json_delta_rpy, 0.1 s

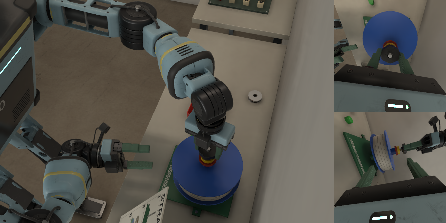R 458 41 120, 97 26 -1, 1 -2 100, 88. L 624 74 194, 0 0 -100, 98 -20 0, 47. Base. Camera 717 -392 1020, -23 54 -81, 95 32 -5

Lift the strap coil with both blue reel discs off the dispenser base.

{"right": {"position": {"x": 3.4, "y": -0.3, "z": -1.8}}, "left": {"position": {"x": 0.1, "y": 0.1, "z": 4.5}, "grip": 0.33}}
